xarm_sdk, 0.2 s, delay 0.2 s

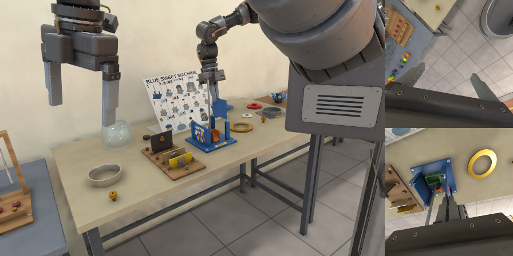R 496 -347 183, -21 13 -97, -50 -86 -1, 3. L 424 402 382, 19 9 -98, -98 1 -19, 110. Base. Camera 71 676 497, 44 -82 -37, -89 -45 -7
right.set_servo_cartesian([495.9, -346.9, 183.2, -179.7, 14.0, -30.2])
right.set_gripper_position(23)
left.set_servo_cartesian([423.7, 401.6, 381.5, -168.8, 4.9, -89.6])
left.set_gripper_position(850)
base.move(0.0, 0.0, 0.0)

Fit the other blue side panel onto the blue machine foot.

right.set_servo_cartesian([497.5, -345.8, 175.6, -179.6, 14.2, -30.1])
right.set_gripper_position(0)
left.set_servo_cartesian([423.1, 401.4, 381.9, -168.8, 4.9, -89.6])
base.move(0.2, 0.0, 0.0)
